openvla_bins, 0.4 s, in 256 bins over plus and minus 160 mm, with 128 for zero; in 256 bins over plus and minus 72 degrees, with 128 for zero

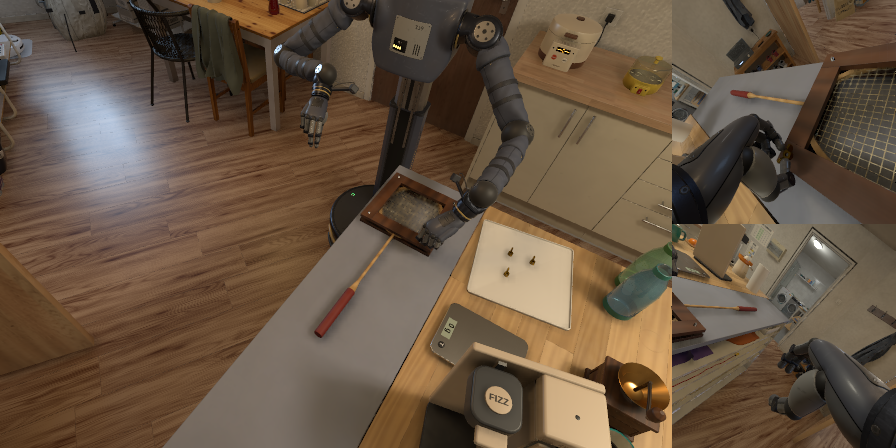R -66 -272 1276, -14 87 47, -18 44 -88, 42, tips 15 18 124, 24 75 126, 6 75 126, -10 40 66, -22 39 59. L 286 56 1188, -6 64 77, 94 -23 26, 5, tips 17 -33 107, 18 -61 108, 7 -44 74, -10 -40 66, -21 -39 60. Base. Camera 967, 7 -64 -76

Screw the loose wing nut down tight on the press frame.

128 128 128 128 128 128 111 128 128 128 128 128 128 128 128 128 128 128 128 128 128 128 130 124 124 133 78 70 12 128 128 128 128 128 128 128 128 128 128 128 128 128 128 128 128 128 128
